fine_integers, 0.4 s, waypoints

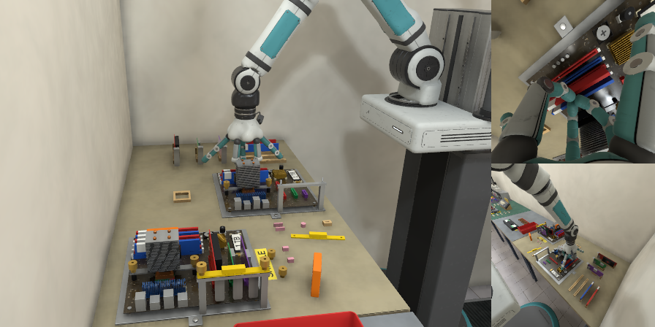R 549 -9 854, 0 0 -100, 3 100 0, 3, tips 0 -8 133, 112 -37 130, 6 7 134, -7 8 134, -112 -37 130. Base. Camera 760 1122 1332, -17 -91 -38, -98 18 1
54911,-872,85403,-398,-31398,-1,296,0,-817,13313,11216,-3666,12970,645,747,13387,-691,777,13383,-11214,-3671,12980,0,0,0

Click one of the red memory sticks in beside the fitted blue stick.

54869,-883,84709,-397,-31401,-5,0,0,-254,13011,10630,-3471,13456,133,195,12985,-157,322,12988,-10446,-3382,13648,-4,-5,-2
